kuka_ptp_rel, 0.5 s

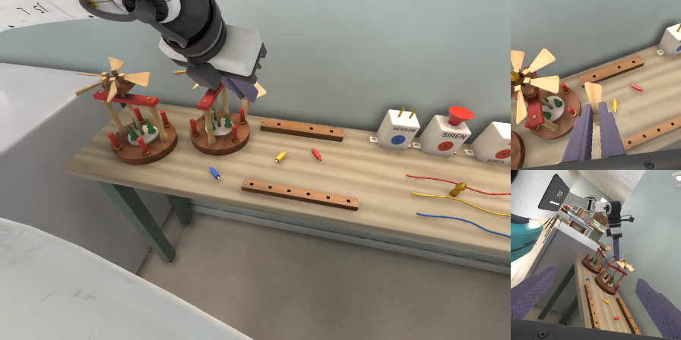R joints -6 51 34 108 -37 94 -85, 327 -279 264, 8 99 -7, 90 -4 43, 128. L joints 112 58 -91 128 -107 82 69, 499 212 233, 64 -3 -77, -4 -100 1, 11. Torso joints 260. Base. Head 24 49. Camera 141 32 466, 60 27 -75, 41 -91 0

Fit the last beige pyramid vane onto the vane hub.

L: PTP_REL {A1 1.10, A2 18.92, A3 5.95, A4 -8.42, A5 12.99, A6 -2.58, A7 -34.41}
L: GRIP(0.0)
